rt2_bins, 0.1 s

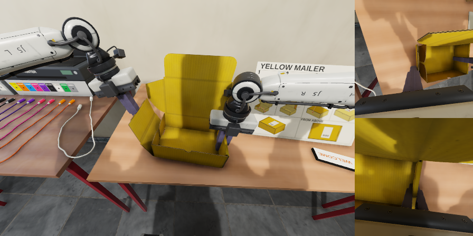R 427 -155 15, 1 0 -100, -14 -99 0, 9. L 471 156 123, 3 -28 -96, -4 -96 28, 0. Base. Camera 153 3 414, 74 3 -67, 4 -100 0

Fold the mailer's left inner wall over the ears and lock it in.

0 127 128 128 128 128 128 246 127 119 133 144 129 122 255 128 128 128
